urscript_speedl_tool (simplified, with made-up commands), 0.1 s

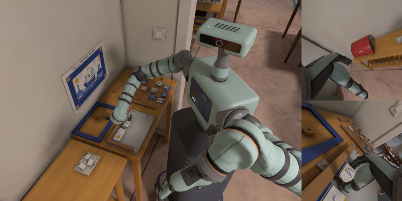R -153 1068 893, 0 100 1, 37 -1 93, 55, tips 13 5 104, 18 74 105, 3 73 105. L 69 517 218, 0 100 0, 95 0 31, 81, tips 13 10 103, 18 -89 104, 3 -90 105. Base. Camera 1092, 0 70 72, 100 0 0

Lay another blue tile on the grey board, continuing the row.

right: speedl(in_tool([0.000, 0.000, 0.000, 0.00, 0.00, 0.00]), a=5)
right: rq_move(66)
right: set_thumb([0.000, 0.000, 0.000])
right: set_index([0.000, 0.000, 0.000])
right: set_middle([0.000, 0.000, 0.000])
left: speedl(in_tool([0.000, 0.000, 0.000, 0.00, 0.00, 0.00]), a=5)
left: rq_move(0)
left: set_thumb([0.000, 0.000, 0.000])
left: set_index([0.000, 0.000, 0.000])
left: set_middle([0.000, 0.000, 0.000])
set_base([0.000, 0.000, 0.00])
